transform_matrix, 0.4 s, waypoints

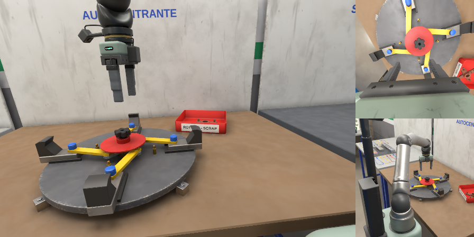R 460 428 220, 0 1 -100, 98 -20 0, 79. Camera -4 332 287, 95 -8 -30, -9 -99 -5
matrix: 0.197 0.980 0.003 0.460 0.980 -0.197 0.007 0.428 0.007 0.001 -1.000 0.220; gripper: 0.079

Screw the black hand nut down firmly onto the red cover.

matrix: 0.197 0.980 -0.001 0.454 0.980 -0.197 0.002 0.423 0.001 -0.001 -1.000 0.235
